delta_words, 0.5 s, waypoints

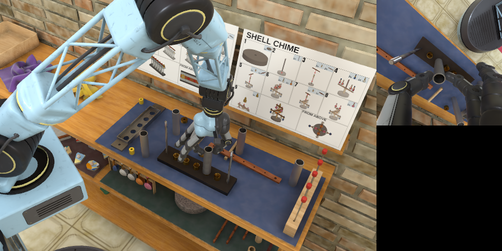R 81 923 832, -3 100 1, -100 -2 -8, 24, tips 0 -25 175, 30 95 176, 0 22 178, -30 102 174. Camera 1078, 1 70 72, 100 -1 0

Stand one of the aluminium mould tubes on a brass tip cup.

R down 9 tipaway 0 close 15t500513496i500500500m500480493r500505496
